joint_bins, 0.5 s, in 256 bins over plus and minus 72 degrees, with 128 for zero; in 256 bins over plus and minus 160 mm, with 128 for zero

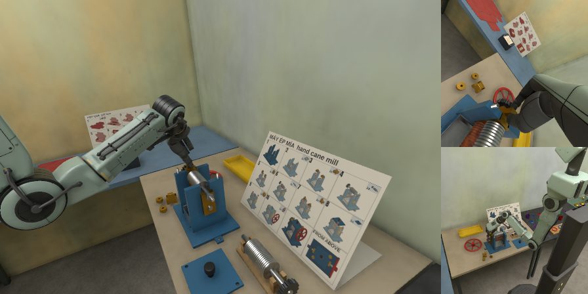R joints -11 2 110 30 -82 -75, 532 188 201, 34 -4 -94, 12 99 0, 1, tips 20 42 149, 21 70 150, 8 53 87, -13 49 77. Torso joints 821. Base. Camera 261 -510 553, 47 79 -38, 83 -54 -10

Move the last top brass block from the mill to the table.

127 130 137 126 119 136 0 128 128 127 128 126 127 128 128 123 128 129 125 128 128 128 128
